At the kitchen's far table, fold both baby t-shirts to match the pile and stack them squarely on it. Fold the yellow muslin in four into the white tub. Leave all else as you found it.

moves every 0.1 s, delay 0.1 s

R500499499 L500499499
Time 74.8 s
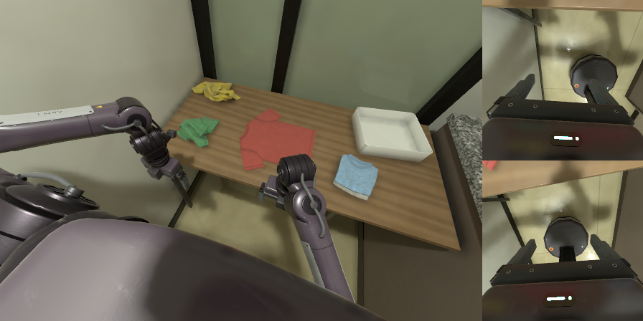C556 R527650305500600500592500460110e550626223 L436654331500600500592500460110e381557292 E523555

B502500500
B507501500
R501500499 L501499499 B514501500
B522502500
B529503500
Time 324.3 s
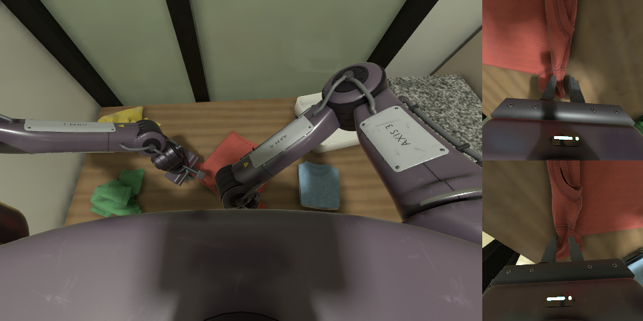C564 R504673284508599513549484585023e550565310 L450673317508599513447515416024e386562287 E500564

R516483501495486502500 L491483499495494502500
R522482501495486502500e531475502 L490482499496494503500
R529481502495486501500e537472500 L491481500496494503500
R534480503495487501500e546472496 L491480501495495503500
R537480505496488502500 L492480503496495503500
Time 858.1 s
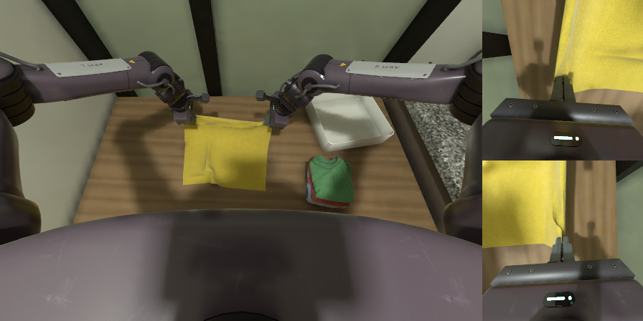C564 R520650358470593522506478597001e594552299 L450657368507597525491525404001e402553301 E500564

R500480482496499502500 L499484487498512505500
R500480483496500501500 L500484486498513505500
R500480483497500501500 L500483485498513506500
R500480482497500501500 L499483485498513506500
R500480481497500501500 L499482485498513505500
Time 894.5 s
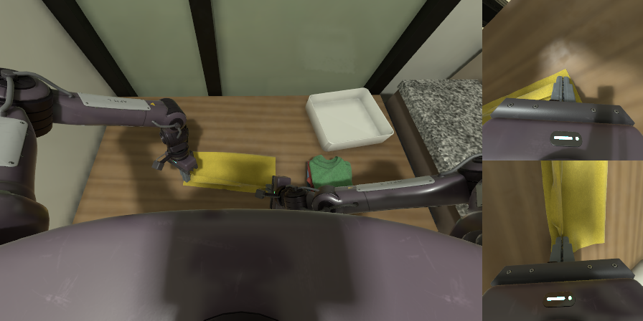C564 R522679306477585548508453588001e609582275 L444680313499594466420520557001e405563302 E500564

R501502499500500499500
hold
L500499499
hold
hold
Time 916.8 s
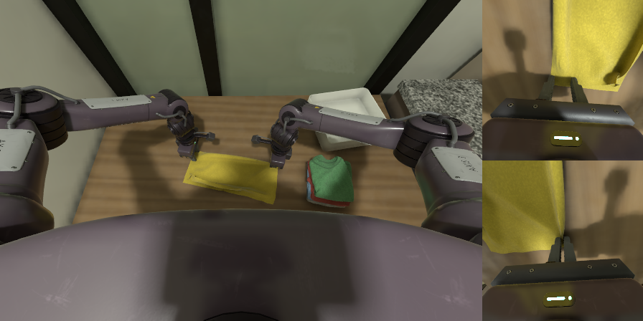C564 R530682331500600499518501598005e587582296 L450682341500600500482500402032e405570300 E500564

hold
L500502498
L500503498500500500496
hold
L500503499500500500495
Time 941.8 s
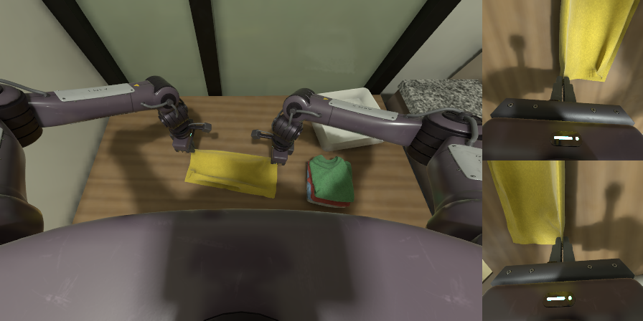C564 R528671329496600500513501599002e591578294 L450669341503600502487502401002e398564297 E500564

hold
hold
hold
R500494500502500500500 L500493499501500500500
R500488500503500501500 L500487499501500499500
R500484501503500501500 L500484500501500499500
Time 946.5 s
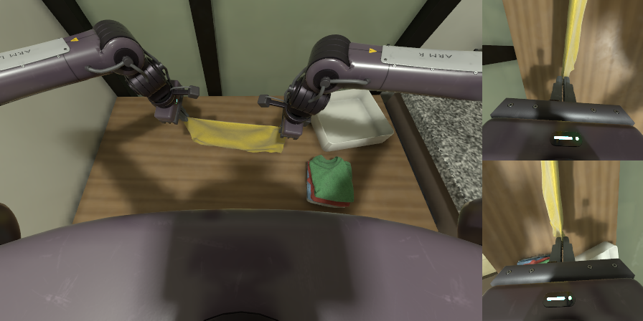C564 R530633339495596527514474596002e600547295 L452633351512596524487526404002e387550289 E500564

R503513499501501500500 L504513502501501500500
R502513499501502500500 L503513500
R501514496501501500500 L501514497501501500500
R500514493502500499500 L500514495502501499500
R499515490503500499500 L499515491503500499500
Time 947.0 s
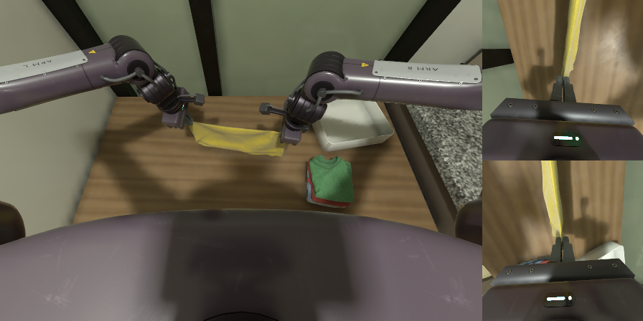C564 R532641338496596528515473595002e600552295 L453641351513596525485527405002e387554289 E500564

R498514488503500500500 L498515488503500500500
R499514486503500500500 L498515486503500500500
R499514486503500500500e500506500 L499514486503500499500
R499514486503500499500 L499514486504500500500
R498514486504500499500 L499514486504500500500
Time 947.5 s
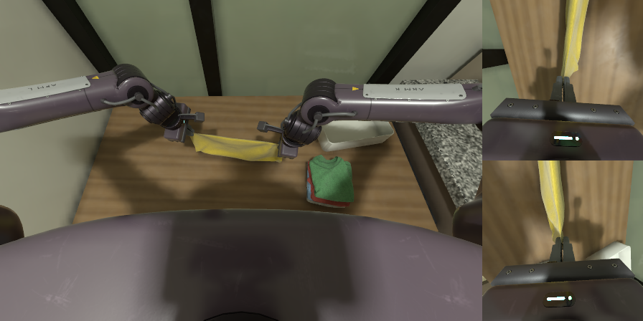C564 R531649332497594533515468593002e600555295 L452649345514594530485532407002e383558285 E500564

R498514485504500499500 L498514485503500500500
R498513484504500499500 L498513485504500500500
R498513484503500499500 L498513484504499500500e494504492
R498513484503500499500 L498513483504499499500e495502492
R498513484504501499500 L498513484504500499500e494504490
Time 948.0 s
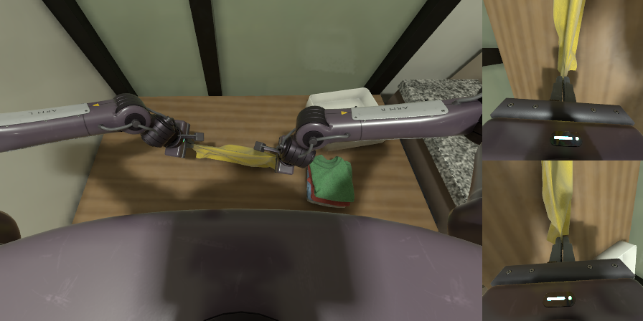C564 R530656325499592539515462591002e599560295 L451656338513592536485538409002e380560281 E500564

R498513484504501499500 L498513484504500500500
R498513484504500499500 L497513484504500500500
R498513485504500499500 L498513484504500500500
R498512485504500499500 L498513485504500500500
R498512485504500499500 L499513485504500500500
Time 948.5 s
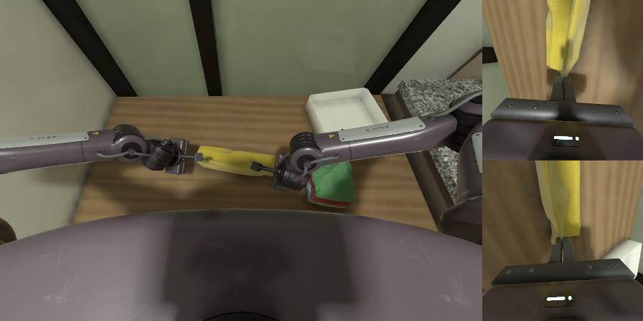C564 R528664316501589545514455588002e597567295 L450664330514589543486545412002e377564275 E500564

R498512485504500499500 L499512485504500500500
R499512486504500499500 L498511486504500500500
R499511486503500499500e490507504 L498511486504500500500
R498510486503500499500 L499510486504500499500
R498510487504501499500 L498510487504499499500
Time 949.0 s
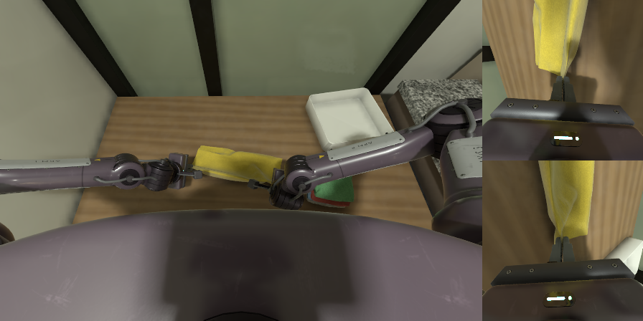C564 R527671309503586551514449585002e592573297 L449671322514586549486551415002e376567271 E500564

R498509487 L498509487504499500500
R499508487503500499500 L499508487504500500500
R499508488503500499500 L499508488503500500500e500510493
R499507489503500499500 L499508488503500500500
R499506489503500499500 L499507489503500500500
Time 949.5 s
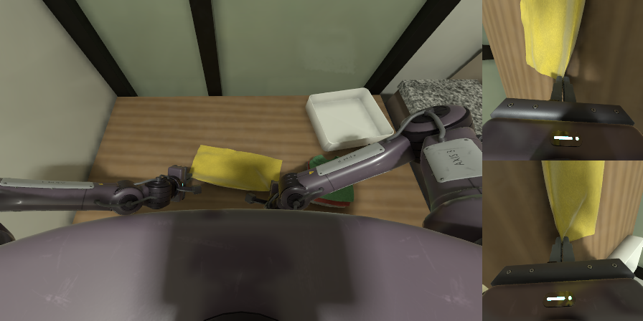C564 R526677302505582557513443581002e586579297 L448677315514582555487557419002e375572267 E500564

R499506489503501499500 L500505490503499500500
R499505491 L500505490503499501500
R500503494501500500500
L500500498e499502497
hold
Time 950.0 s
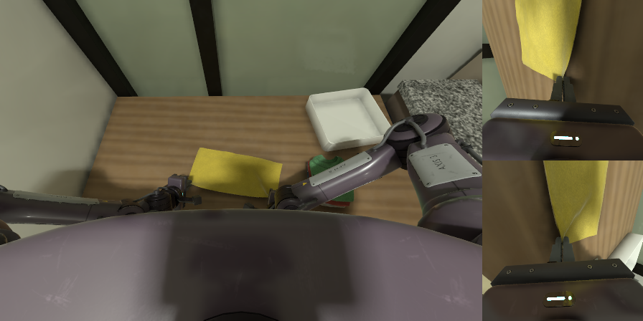C564 R526679298507580560513440579002e583583297 L447679311513580559487560421002e376575267 E500564

hold
hold
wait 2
R501500499
R502501499
hold
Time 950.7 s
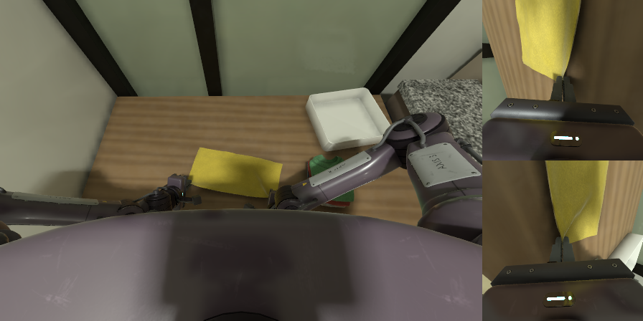C564 R526679298506580560513440579002e583583297 L447679311513580559487560421002e376575266 E500564

hold
R500499500
hold
hold
R501499498500500500510 L501499499500500500506
L501499498500500500510
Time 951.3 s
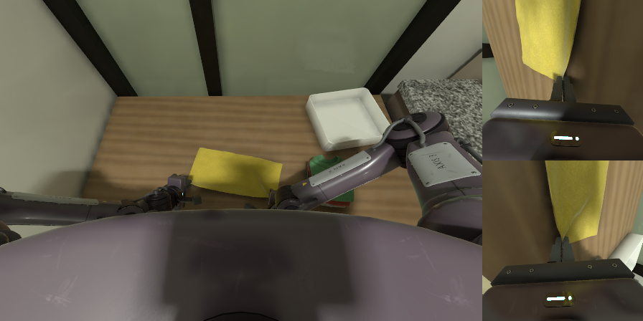C564 R526679298506580560513440579002e583583297 L447679311513580559487560421002e376575266 E500564

R500499498
R500499498501500500515 L501499497500500500515
R501499497
R501499497500500500512 L500499497500500500513
L500498497
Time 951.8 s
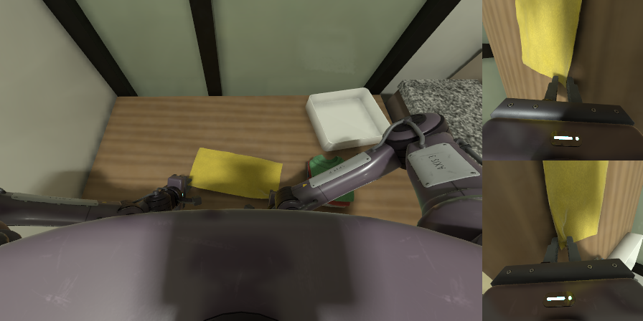C564 R526679297507580560513440579022e584583297 L447679310513580559488560421021e376575265 E500564

R500500498 Le499501496
hold
hold
hold
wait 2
R499492491497500501500 L500492491497500500500
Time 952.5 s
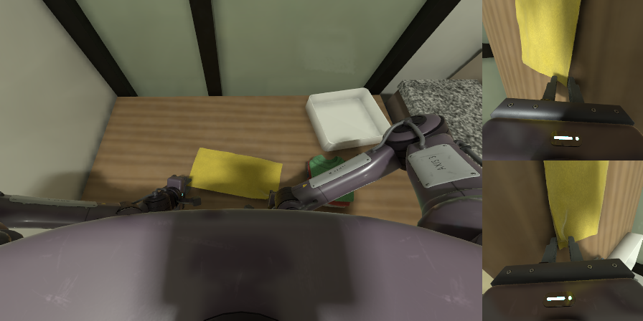C564 R526679297507580560513440579022e583584297 L447679310513580559488560421022e376575264 E500564

R498485484493500502500 L499485485494501501500
R498483486492500502500 L499483487492501502500
R499484492491500502500 L500484491491500502500
R500486498491500502500 L500486496490500501500
R500488500491500502500e519524458 L500489499490500501500
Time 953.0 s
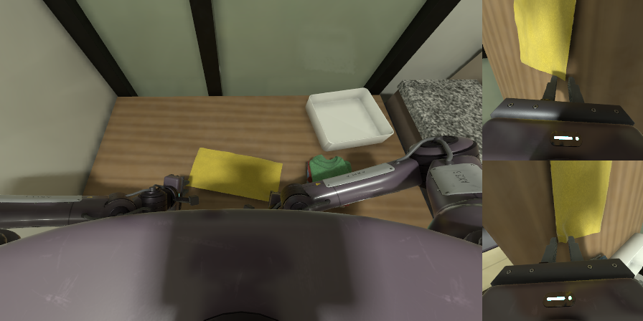C564 R525672292504587550514450586022e596588285 L447672305512586549486551415022e372569261 E500564

R499489501490499502500e505530459 L501490500490500502500
R500489502490500502500e494522480 L500490501489500502500
R499489503491500502500e488497518 L500489501489500502500
R499489504492500501500e489471546 L499490501490500502500
R503490504493501500500e493464544 L500492501492500502500
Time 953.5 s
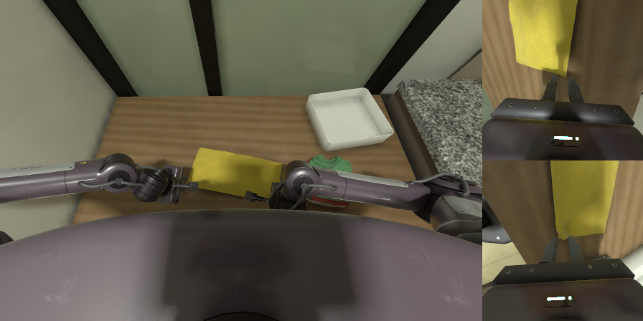C564 R524666292500595531515469594022e598592280 L447666306509595530485531406022e373565267 E500564

R504491502493501500500e498473526 L500492501493500502500
R502489501491500501500e501479516 L501488501491500502500
R501485502489500502500e502477513 L501484502489500502500
R501484504489500502500e503476512 L501484503489500502500
R501485505490500502500e501475511 L501485505490500502500
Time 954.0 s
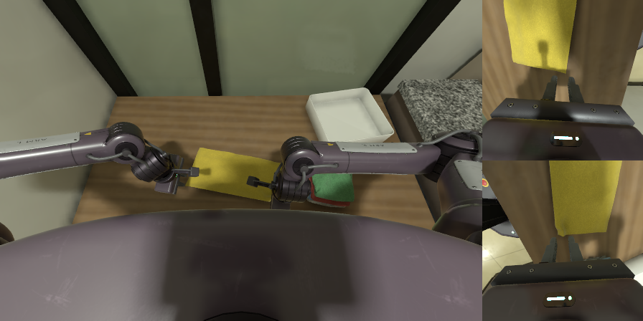C564 R525660294499599516516484597022e598581288 L446660307506599515484516403022e376564273 E500564

R501486505491500501500e502480509 L501487505491500502500
R500487504492500501500e501485506 L500488503492500501500
R500492502495500501500e501491503 L500492501495500501500
L501496500
hold
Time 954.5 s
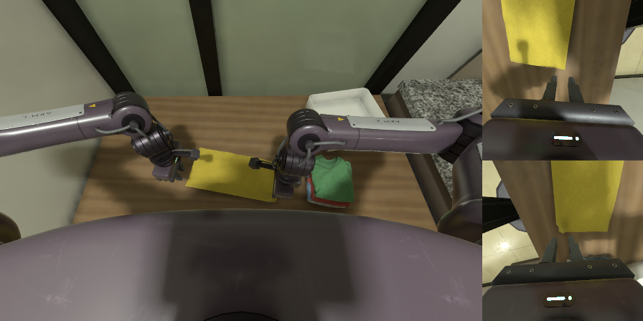C564 R525654296496600501516500599022e599572292 L446654309504600500484501401022e380562280 E500564

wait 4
R500499499
hold
hold
R500499504500496500518 L502499499500497500518
R500500509500492500500e497492505 L504500498500493500500
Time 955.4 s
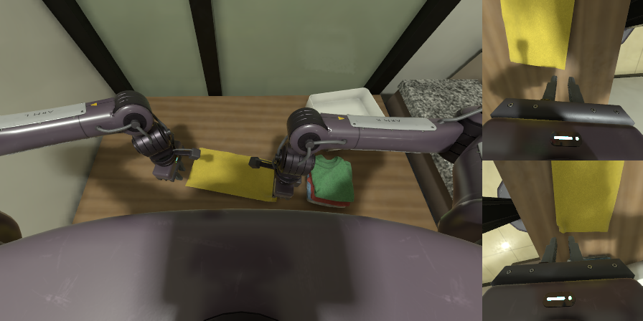C564 R525653296496600501515500599022e599572292 L447654309503600500485501401022e381562281 E500564

R499500512500491500500e496487508 L505500498500491500500
R499500513500490500500e495484509 L505500498500491500500
R498500513500489500500e495485509 L506500498500490500500
R498501513500488500500e493483510 L507500498500489500500
R498501514500487500500e491484510 L508501497500488500500
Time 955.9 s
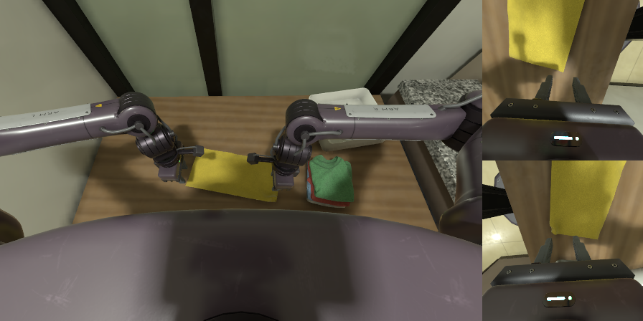C564 R524654303496600500498500600040e597565296 L449654308503600500500500400040e382563282 E500564

R497501515500487500500e491490508 L509501497500488500500e506499508
R495502515500487500500 L510502497500487500500e508495511
R494502515501486500500 L510502498500486500500e508498510
R494502515501485500500 L511503498500486500500
R494503515500485500500 L512503497500486500500
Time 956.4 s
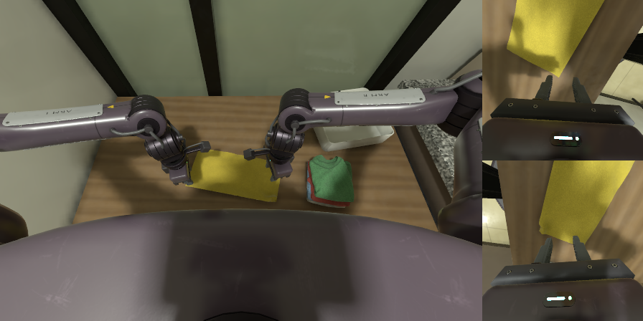C564 R521655312497600499470500595040e590560301 L454655307503600501528500404040e386564287 E500564

R493503514500485500500 L513503497500486500500
R492503514500484500510 L513503497500485500506
R492503514500484500500 L514503497500485499500e511501510
R491504514500484501500 L514504497500485499500e512496512
R490504513500485501500 L515504498501485500500e513500512
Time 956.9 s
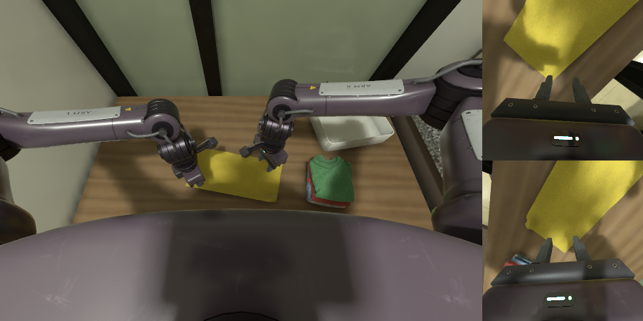C564 R518657320498600498445501584040e585560304 L461657306503600501551500414040e390566290 E500564

R489505512500485500500 L516505497501485500500
R488506511500484500500 L516506497500486499500
R487506511500485501500 L516506497501486499500
R485507510500485501500 L517506497501486500500
R485507509499486501500 L517507497500486500500
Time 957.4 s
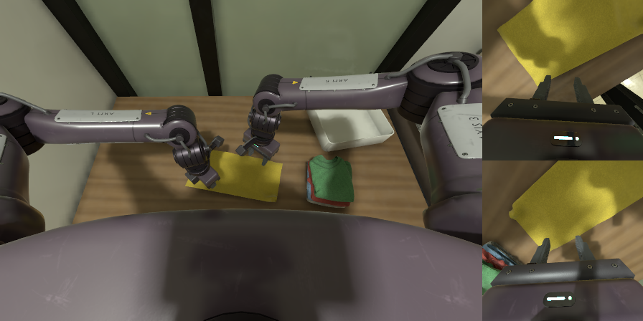C564 R510661328497600496421500562050e574560308 L470661305503600504575500434046e400570296 E500564

R485507509499486500500 L517507497500487500500
R485507509500487500500 L517508498501488499500
R484507507500488501500 L516507498501488499500
R485507507500488501500 L516507497501489500500
R486507506500489500500 L516507497501490500500
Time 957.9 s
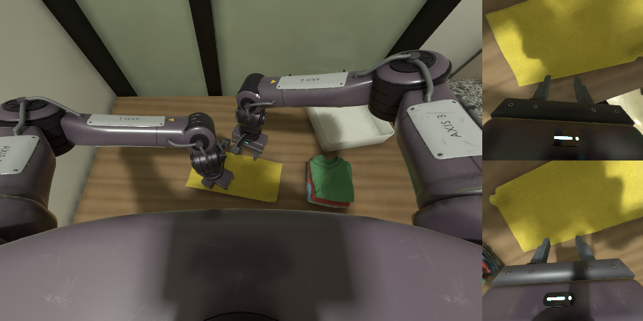C564 R502665333498600494409501542050e564561310 L478665304503600505588500452046e406575299 E500564

R487507505500490500500 L515507498500490500500
R487506504500490501500 L513506498500491499500
R489505504500492501500 L511505498501492499500e511503503
R494503501500495500500 L507502498
R498500499 L503500498500499500500
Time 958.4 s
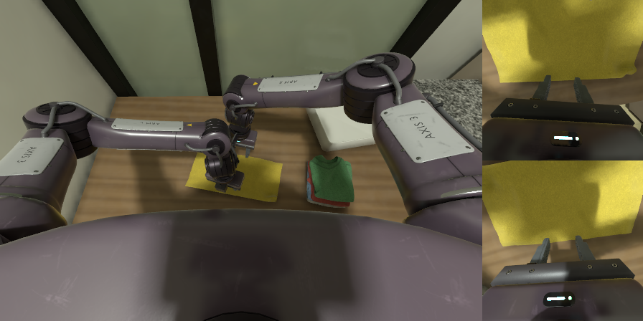C564 R495669336498600493403500523050e553563310 L486669304502600506595500469046e414579300 E500564

hold
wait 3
R501499499
hold
hold
R501505497 L500506500500499501500
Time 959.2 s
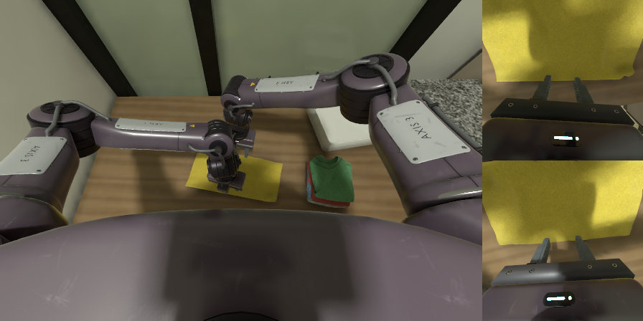C564 R494669336499600493402500522050e552563310 L487669303503600506595499470046e415579301 E500564

R501511495501500500500 L500513500500498501500
R500514495502501500500 L501518499499497500500
R500515496 L501519499499498500500
R500515497501500500500 L500518500500499501500
R501512499 L500515499
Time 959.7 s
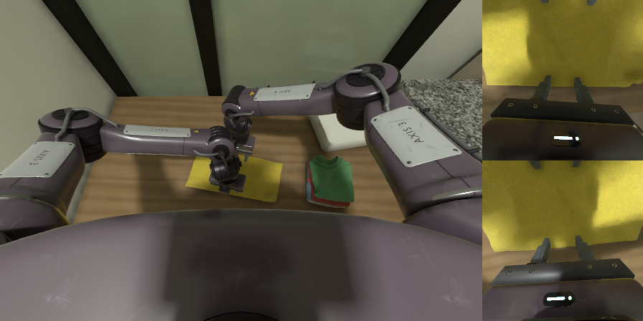C564 R494676335499600495403500522050e551567309 L487677304501600505596500473046e416582300 E500564

R500506499 L500509499
hold
R501499499
hold
hold
